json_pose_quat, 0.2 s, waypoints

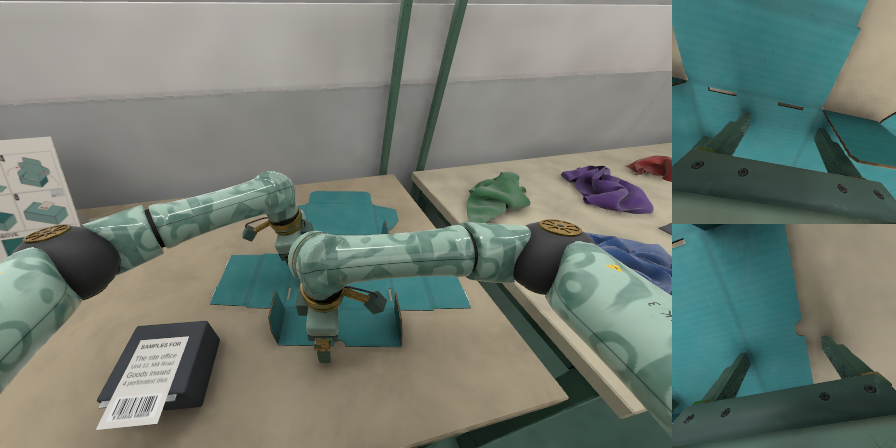R 424 19 815, 5 0 -100, -100 2 -5, 100. L 588 75 817, 0 -21 -98, 100 -2 1, 90. Base. Head 0 41. Camera 192 0 1282, 76 0 -65, 0 -100 0
{"right": {"position": [0.424, 0.019, 0.815], "rotation": [0.014, -0.700, 0.713, -0.018], "gripper": 0.100}, "left": {"position": [0.588, 0.075, 0.817], "rotation": [0.076, 0.711, 0.695, -0.074], "gripper": 0.090}, "base": [0.000, 0.000, 0.000], "head": [0.001, 0.714]}

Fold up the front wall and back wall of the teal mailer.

{"right": {"position": [0.427, 0.018, 0.815], "rotation": [0.017, -0.699, 0.715, -0.022]}, "left": {"position": [0.587, 0.075, 0.806], "rotation": [0.081, 0.711, 0.695, -0.067]}, "head": [-0.002, 0.715]}
